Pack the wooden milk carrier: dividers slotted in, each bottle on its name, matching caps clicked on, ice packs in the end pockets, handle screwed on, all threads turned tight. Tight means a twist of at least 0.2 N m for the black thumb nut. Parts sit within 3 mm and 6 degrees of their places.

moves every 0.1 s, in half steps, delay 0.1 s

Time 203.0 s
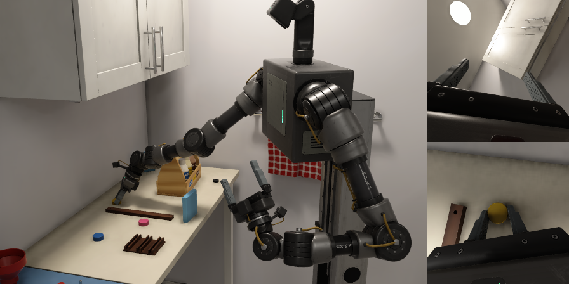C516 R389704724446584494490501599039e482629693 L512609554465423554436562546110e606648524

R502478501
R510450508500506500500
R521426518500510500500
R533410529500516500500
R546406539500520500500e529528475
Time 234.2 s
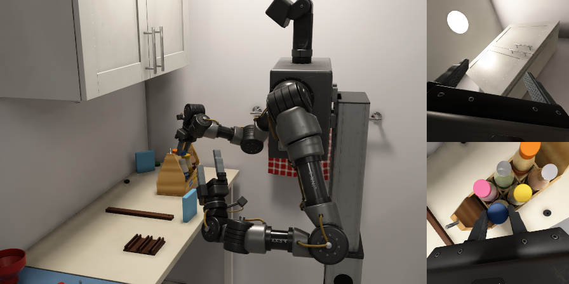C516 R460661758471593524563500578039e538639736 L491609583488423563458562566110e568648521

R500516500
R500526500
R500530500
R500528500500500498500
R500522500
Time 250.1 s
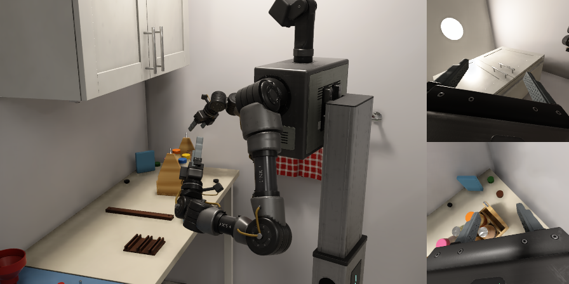C516 R474643807450570551571500570072e566629748 L482609619512423563485561577110e531648532

B546500495
L490504510 B556500494
B562500494
B565500493
B565499492
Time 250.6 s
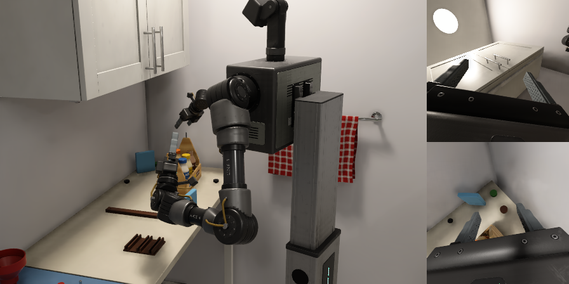C516 R458644822451571551572500569072e548629762 L463609634513424563486562577110e510648547

B562499492
B555500494
B546500497
B533500497
B519500497
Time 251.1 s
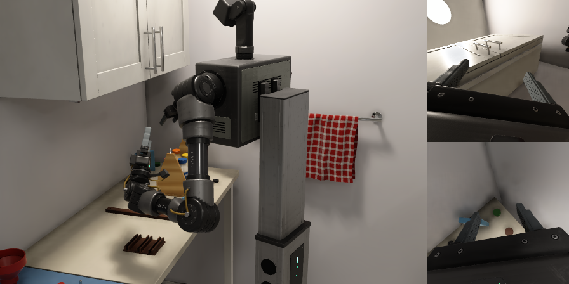C516 R436645844453571552574500567072e527629779 L436609656514424563488562578110e484648565

hold
hold
hold
hold
hold
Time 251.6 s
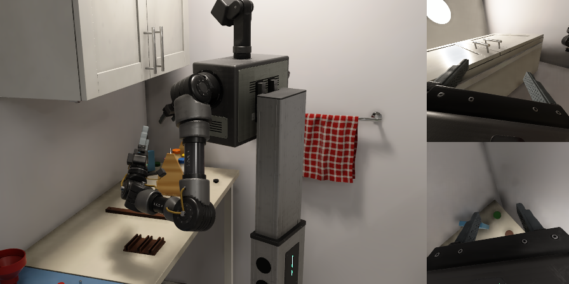C516 R436643845453570553574500567072e524629782 L436609656515423563488561578110e480648568

hold
hold
hold
R502498500
hold
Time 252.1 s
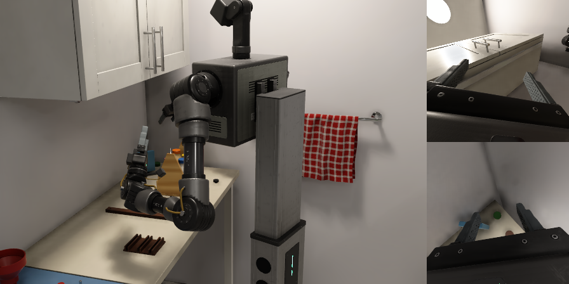C516 R435644845453571553574500567072e524629782 L435609657515423563488562578110e480648568

R498502500
R501510498500498500500
R505524495498496499500
R512550491495490497500
R516574488494482493500
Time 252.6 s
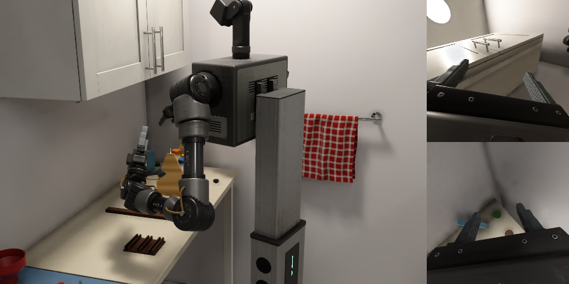C516 R436647845452571551573500568072e525629782 L435609657515423563488562578110e480648568

R519596485494476491500
R519602485491474490500e519514494
R521608483491472490500e515512494
R521602483491472490500e510504500
R521600483493472487500e510498506
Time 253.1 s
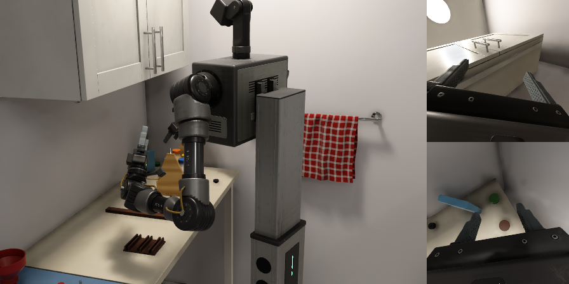C516 R440671841449578536557500582072e530633781 L435609657515423563488562578110e480648568

R519594485493474489500e502496508
R516580488494480491500e499496504
R514564491497486495500e497496503
R509540494499492496500
R505526495500494498500
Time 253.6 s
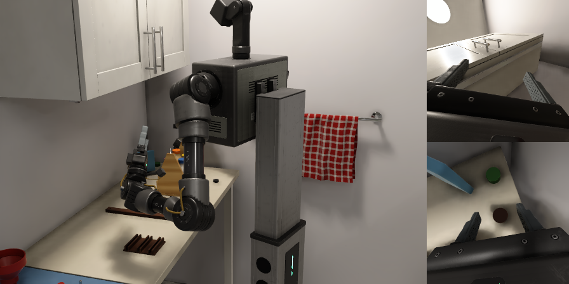C516 R444691838450583523542500591072e530632782 L435609657514423563488562578110e480648568

R501512498
hold
hold
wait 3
R498498500
hold
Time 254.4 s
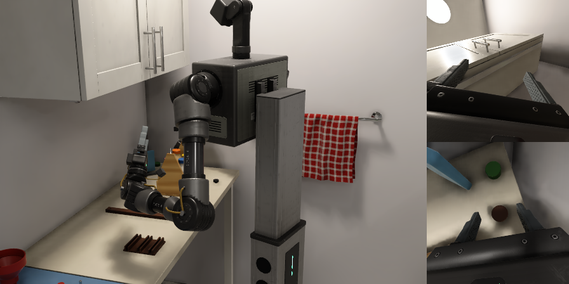C516 R445694837450584522540500592072e530632782 L435609657515423563488562578110e480648568

hold
hold
R498512499
R498524499498500499500
R498534499e489488507
